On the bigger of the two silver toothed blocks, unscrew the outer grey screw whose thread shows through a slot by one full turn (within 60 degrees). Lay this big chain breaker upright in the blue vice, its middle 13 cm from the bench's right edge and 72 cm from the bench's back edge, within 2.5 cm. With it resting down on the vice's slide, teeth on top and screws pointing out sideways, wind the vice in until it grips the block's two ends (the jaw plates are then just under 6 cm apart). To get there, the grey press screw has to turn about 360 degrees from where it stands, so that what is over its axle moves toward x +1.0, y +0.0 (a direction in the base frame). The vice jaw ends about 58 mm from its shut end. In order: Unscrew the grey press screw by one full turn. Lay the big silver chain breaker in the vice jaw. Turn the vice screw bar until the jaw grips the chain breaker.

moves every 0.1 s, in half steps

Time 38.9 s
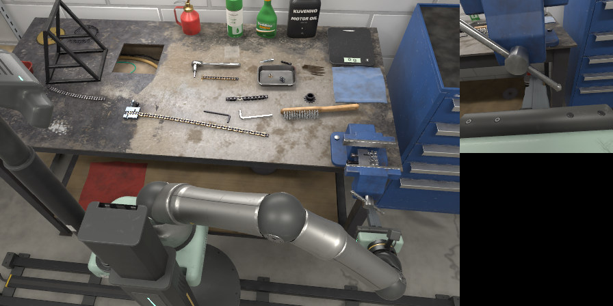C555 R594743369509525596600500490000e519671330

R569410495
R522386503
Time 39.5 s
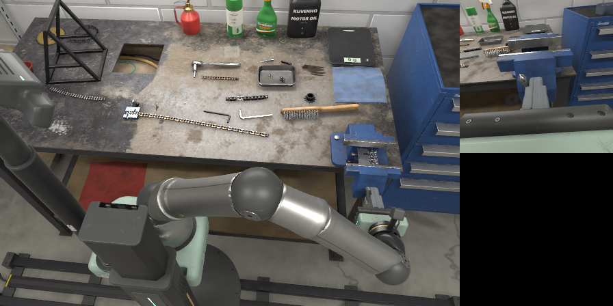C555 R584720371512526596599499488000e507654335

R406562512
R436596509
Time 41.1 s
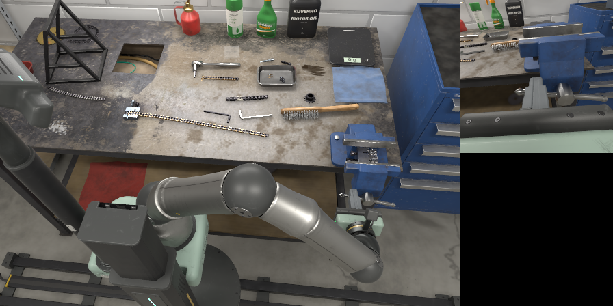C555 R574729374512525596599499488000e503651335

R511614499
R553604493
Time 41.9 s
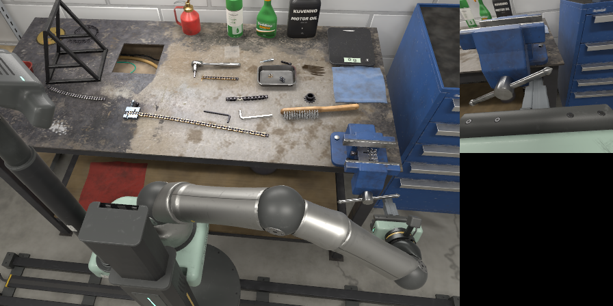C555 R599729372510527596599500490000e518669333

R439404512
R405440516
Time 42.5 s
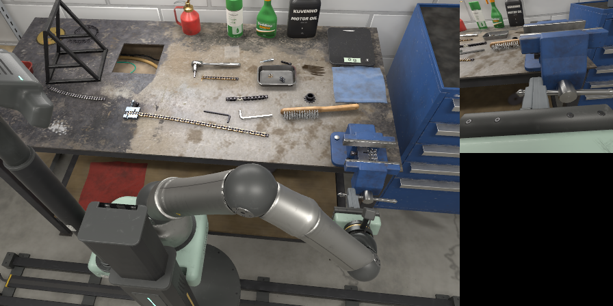C555 R574730376512525596599499488000e504651335

R528612497
R566598492
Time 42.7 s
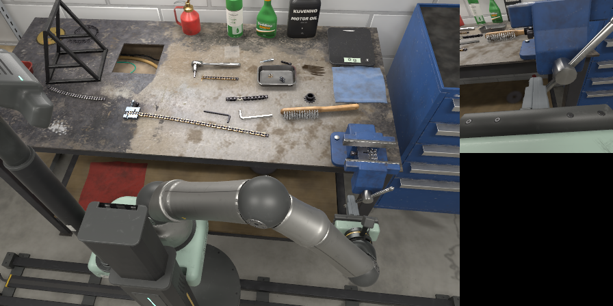C555 R579741375511524596599499489000e510658333

R572564491
R560530492
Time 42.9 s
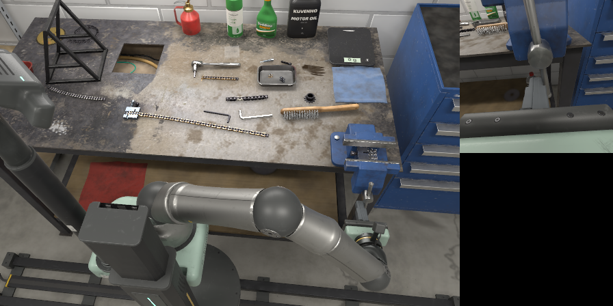C555 R586746375510525596599500490000e516667331

R534508496
R515508498
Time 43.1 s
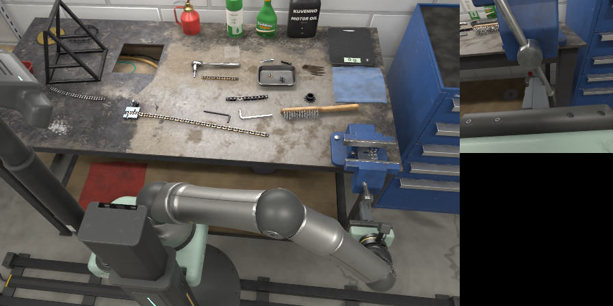C555 R587746374510525596600500490000e518669332

hold
hold
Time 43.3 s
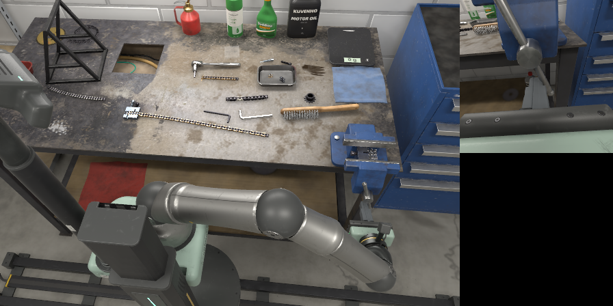C555 R588746374510525596600500490000e518669332

R495506497
R482506489
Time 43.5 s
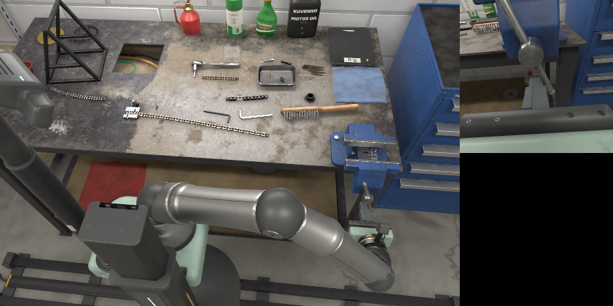C555 R586747374510525596599500489000e518669331

R480504464
R487502437500500500540
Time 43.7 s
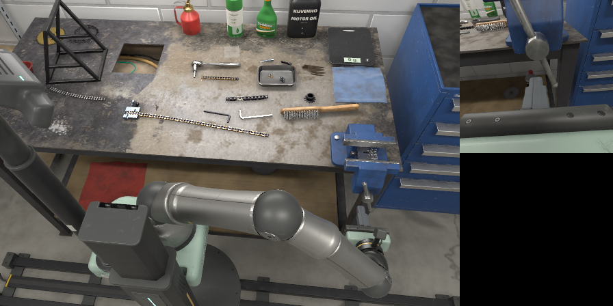C555 R584747369511526596599500489000e516668330

R490500415500500500540
R491500413500500500540
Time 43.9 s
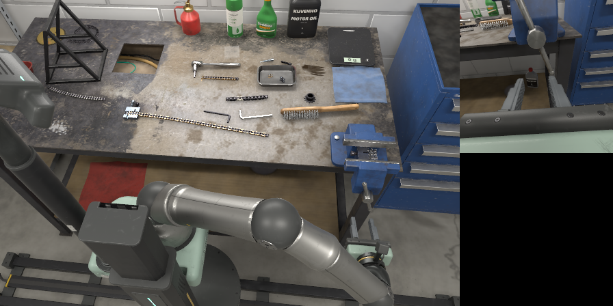C555 R583747359511526596599500489050e515669326

R494502443
hold
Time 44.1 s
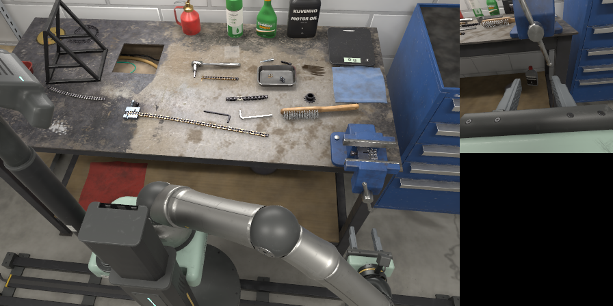C555 R583747354511526596599500489049e515671323

hold
hold
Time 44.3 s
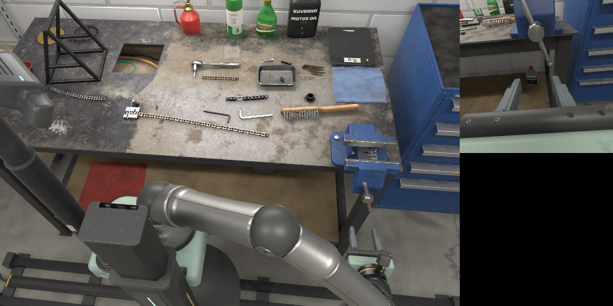C555 R583747354511526596599500489049e515671323

R500500500
hold
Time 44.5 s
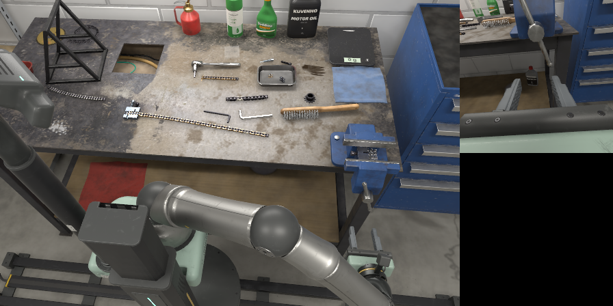C555 R583747354511525596599500489049e515671323

hold
hold
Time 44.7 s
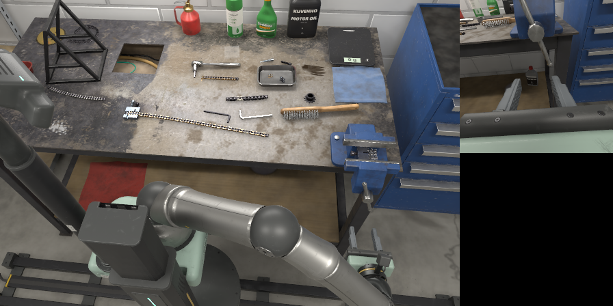C555 R583747354511525596599500489049e515671323

hold
hold
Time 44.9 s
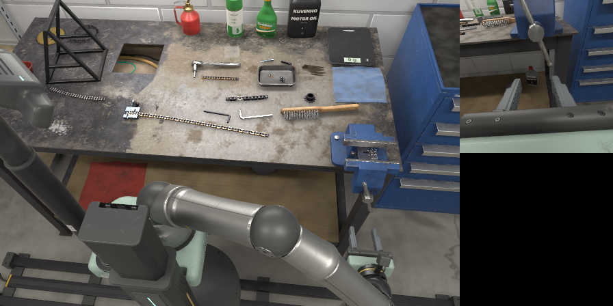C555 R583747354511525596599500489049e515671323

done
